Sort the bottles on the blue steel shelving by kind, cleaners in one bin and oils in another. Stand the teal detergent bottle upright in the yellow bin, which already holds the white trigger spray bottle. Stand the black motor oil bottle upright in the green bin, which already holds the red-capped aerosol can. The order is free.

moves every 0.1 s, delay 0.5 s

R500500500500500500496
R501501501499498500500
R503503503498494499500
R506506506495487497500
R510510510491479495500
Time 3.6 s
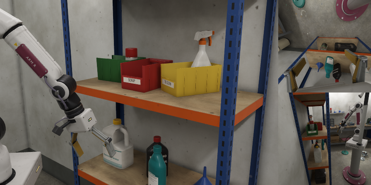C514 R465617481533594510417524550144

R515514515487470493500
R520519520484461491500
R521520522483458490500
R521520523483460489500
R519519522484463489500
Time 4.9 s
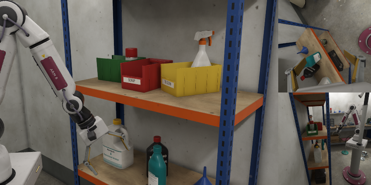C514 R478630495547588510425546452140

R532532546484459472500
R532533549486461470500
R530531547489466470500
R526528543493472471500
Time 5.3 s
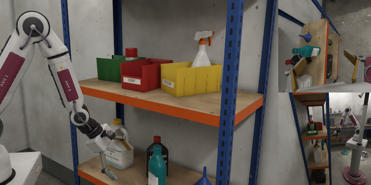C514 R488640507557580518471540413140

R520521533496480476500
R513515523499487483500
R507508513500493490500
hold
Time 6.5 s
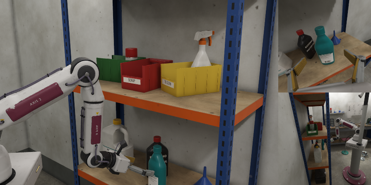C514 R507660537573545551557500418140

R526511518
R523510515
R518507512
R513506509
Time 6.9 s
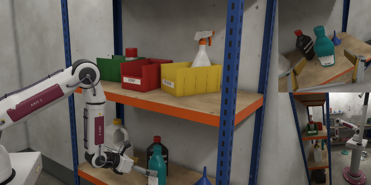C514 R512662540573545551557500418140

R507503505
hold
R501500501
R500500500500500500460
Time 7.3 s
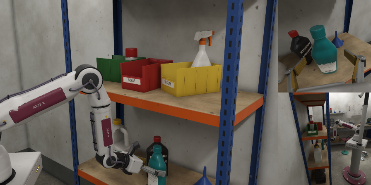C514 R521666546573545551557500418140

R500500500500500500460
R500500500500500500460
hold
R500500500500500500460
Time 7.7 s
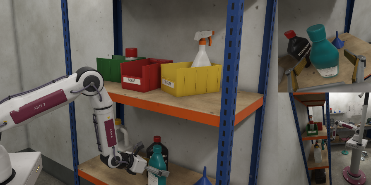C514 R524667549573545551557500418140

R500500500500500500460
R500500500500500500460
R500500500500500500460
R500500500500500500490
R500500500500500500490
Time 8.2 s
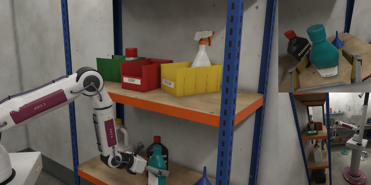C514 R524667549573545551557500418104

R500500500500500500490
R500496500500500500490
R500491500
R500485500
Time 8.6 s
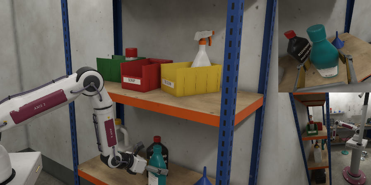C514 R524667549573545551557500418096

R501480501
R501484500
R500489500
hold
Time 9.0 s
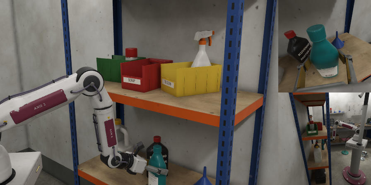C514 R524667549573545551557500418096

hold
hold
hold
hold
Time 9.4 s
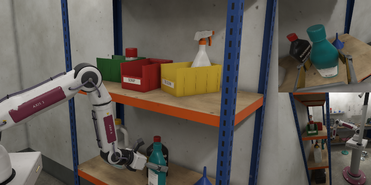C514 R524663549573546551557500418096

R497494496500501500500
R494490490
R489480481500503499500
R485471472500503499500
R479459463500505499500
R476450457501505500500
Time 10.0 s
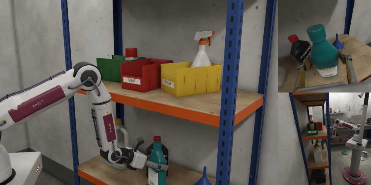C514 R524662549573546551557500418096

R474443455501506500500
R475439456501506500500
R476435460500506499500
R478432463500506499500
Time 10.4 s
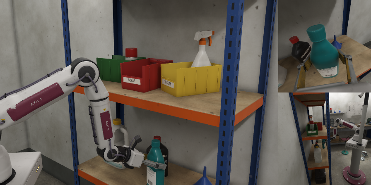C514 R520656542575546548554500416096

R480431469500506499500
R483431474501506499500
R486430481501505499500
R488429485501506499500
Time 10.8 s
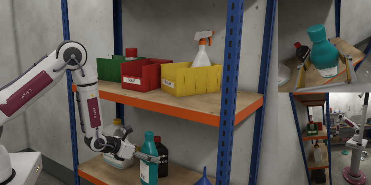C514 R512637527577546543549500413096

R490426489500506498500
R490423491500506498500
R492420494501506498500
R493418496501505499500
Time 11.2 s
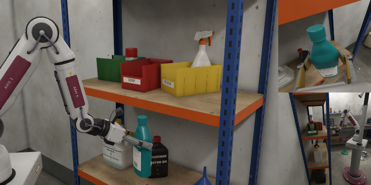C514 R506617518580546539544500410096

R495417499501504499500
R496417501
R498418505
R500418508
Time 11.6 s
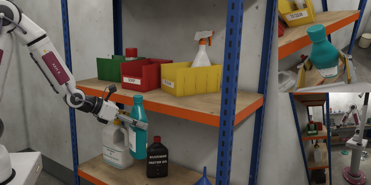C514 R502594513582546533537500407096

R506421514501498498500
R512424519501495498500
R521429527501492498500
R528433532501490498500
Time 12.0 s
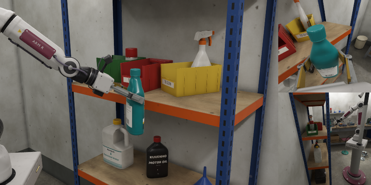C514 R500567512583547529532500405096

R533438537501488498500
R536443539500487498500
R536450538500487497500
R535458535501488497500
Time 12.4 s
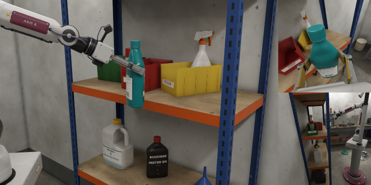C514 R502538517583547531535500406096

R529468529501490498500
R521477521501493499500
R512486512
R506492505
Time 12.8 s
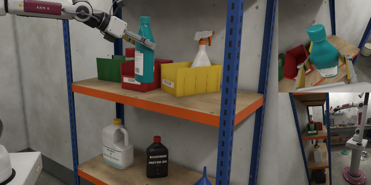C514 R511520527578547541546501411096

R502496501501499499500
hold
hold
hold
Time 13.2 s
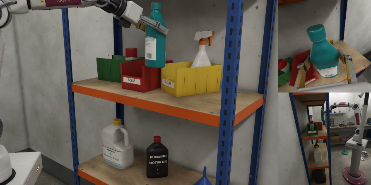C514 R522508538573546550557500418096

hold
R504498503
R510498508
R521499517
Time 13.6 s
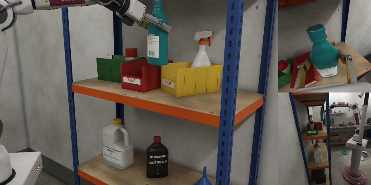C514 R523507540572545552558501419096

R530498525
R537499532
R540500534500500499500
R540500533
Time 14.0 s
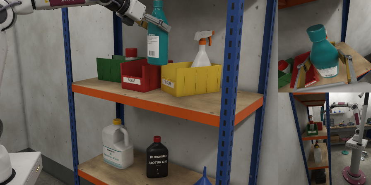C514 R523507540572545552558500419096

R538500531
R532505526
R524514520
R514528512
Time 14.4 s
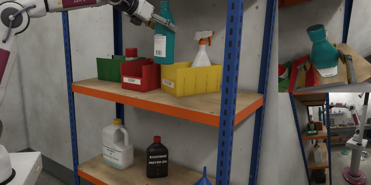C514 R532507547572546552558500419096

R506540505
R501548500
R498550498
R498547498
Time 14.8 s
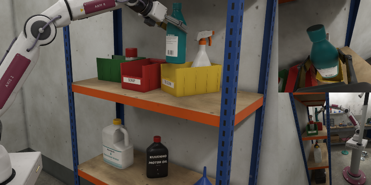C514 R546510559572546551558500419096

R498540498
R499531499
R499525499
R499518499
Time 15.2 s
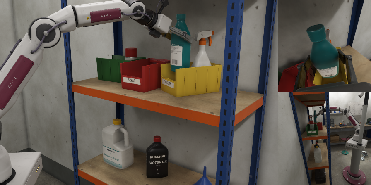C514 R549521562573545552558500419096

R499513499
R499506499
hold
hold
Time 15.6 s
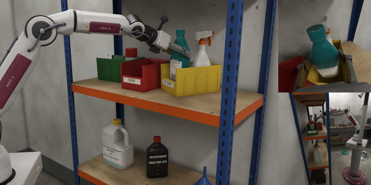C514 R549538561573545552558500419096

hold
R499498500500500500500
hold
hold
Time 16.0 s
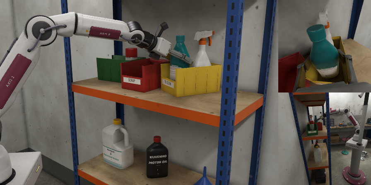C514 R549542561573545552558500418096

hold
hold
hold
hold
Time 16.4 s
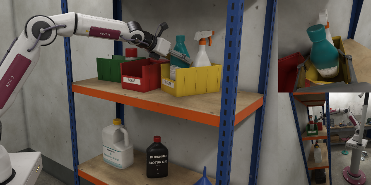C514 R549542561573545552558500418096

hold
R500500500500500500521
hold
hold
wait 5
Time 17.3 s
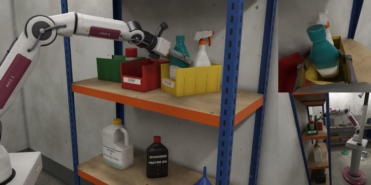C514 R549542561573545552558500418096

hold
R495499496
R489498491
R477493482500502500500
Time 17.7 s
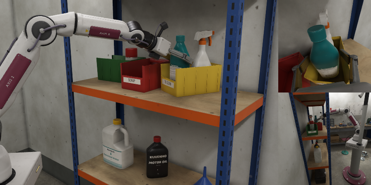C514 R549542561573545552558500418117

R466491473500504500500
R455492461500508501500
R449498451500511501500
R453507450499512501500
R460515453499511501500
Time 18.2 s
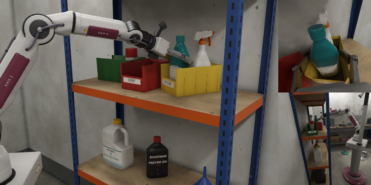C514 R547541560573545552558500418117

R467521458499510501465
R471526458500509500500
R473531457500508500500
R474538455500508500500
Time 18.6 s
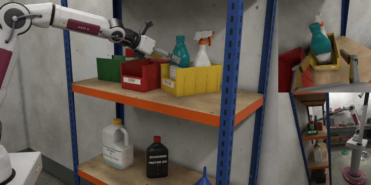C514 R532539546578545545550500413117

R473547453500507500500
R473556453500507499500
R476564456500506499500
R479568464501507498500
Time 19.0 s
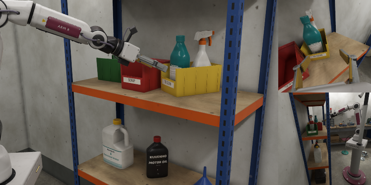C514 R521546532582545535539500408104

R485570475501508497500
R489569489501509497500
R493569504500509497500
R495567519500509497500
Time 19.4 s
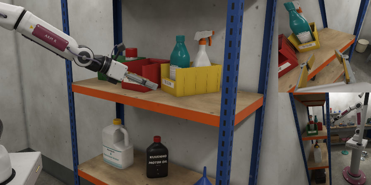C514 R512562516585543528532500405082

R497566533500508497500
R499562543500507497500
R501559552500505497500
R501556557500503497500
